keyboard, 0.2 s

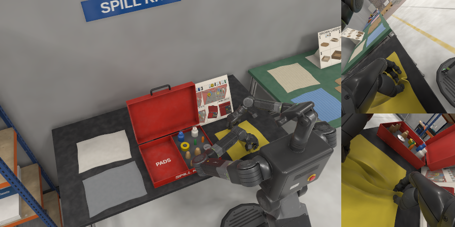R 355 1469 1277, 0 100 0, -93 0 -38, 7, tips 15 36 122, 23 53 125, 6 62 124, -10 40 60, -21 39 55. L 437 1468 1098, 1 100 1, -93 1 -38, 18, tips 15 -28 124, 24 -73 126, 6 -49 126, -10 -40 66, -21 -39 59. Base. Camera 1484, -4 71 70, 100 5 0

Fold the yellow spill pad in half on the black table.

R> x7 index 0 -2 0 middle 0 -2 0 ring 0 1 -1 little 0 1 -1 L> x18 thumb 1 -11 -3 index 0 6 -1 middle 0 6 -2 ring 0 0 -2 little 0 0 -3
